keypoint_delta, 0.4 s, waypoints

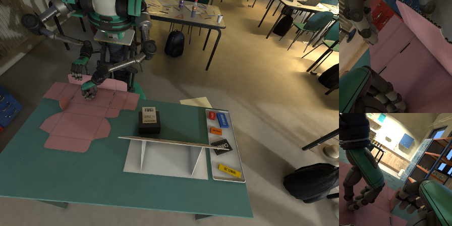R -464 697 781, 5 83 -56, -16 -55 -82, 67, tips 14 2 124, 21 84 125, 4 84 125, -13 85 122, -28 87 109. L -403 759 687, -2 98 -17, 100 1 -6, 0, tips 13 -40 123, 21 -49 124, 4 -50 125, -12 -51 122, -28 -53 109. Base. Camera 1557, 10 78 62, 99 -13 0

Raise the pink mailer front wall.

R494497434501495511506530535t502515500i500500500m500500500r500500500l500500500 L502510501502501502502501502t500498500i501495502m500500500r500500500 B500500500
